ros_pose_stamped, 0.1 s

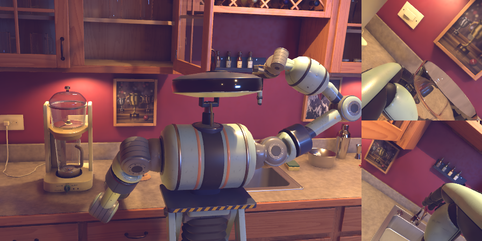R 303 -259 1443, 30 0 -96, 96 0 30, 96, tips 15 -12 123, 21 106 124, 4 106 125, -13 107 122. L 743 148 1027, 68 -69 -24, -72 -70 -1, 37, tips 15 -20 124, 21 -75 126, 4 -69 125, -13 -66 122. Camera -1094 326 1709, 95 -20 -25, -19 -98 4
right_pose: {position: {x: 0.3033, y: -0.2585, z: 1.4428}, orientation: {x: 0.701, y: 0.698, z: 0.105, w: 0.107}}
right_gripper: {position: 0.0960}
right_thumb: {thumb_x: 0.0149, thumb_y: -0.0120, thumb_z: 0.1231}
right_index: {index_x: 0.0211, index_y: 0.1056, index_z: 0.1242}
right_middle: {middle_x: 0.0039, middle_y: 0.1063, middle_z: 0.1253}
right_ring: {ring_x: -0.0125, ring_y: 0.1067, ring_z: 0.1216}
left_pose: {position: {x: 0.7433, y: 0.1476, z: 1.0270}, orientation: {x: 0.725, y: -0.308, z: 0.569, w: 0.238}}
left_gripper: {position: 0.0370}
left_thumb: {thumb_x: 0.0149, thumb_y: -0.0199, thumb_z: 0.1241}
left_index: {index_x: 0.0215, index_y: -0.0747, index_z: 0.1258}
left_middle: {middle_x: 0.0038, middle_y: -0.0690, middle_z: 0.1247}
left_ring: {ring_x: -0.0126, ring_y: -0.0658, ring_z: 0.1215}

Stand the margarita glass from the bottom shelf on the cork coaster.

right_pose: {position: {x: 0.3029, y: -0.2585, z: 1.4427}, orientation: {x: 0.700, y: 0.698, z: 0.105, w: 0.107}}
left_pose: {position: {x: 0.7468, y: 0.1453, z: 1.0230}, orientation: {x: 0.724, y: -0.304, z: 0.570, w: 0.242}}
left_gripper: {position: 0.0224}
left_thumb: {thumb_x: 0.0185, thumb_y: -0.0420, thumb_z: 0.1191}
left_index: {index_x: 0.0202, index_y: -0.0570, index_z: 0.1222}
left_middle: {middle_x: 0.0038, middle_y: -0.0642, middle_z: 0.1233}
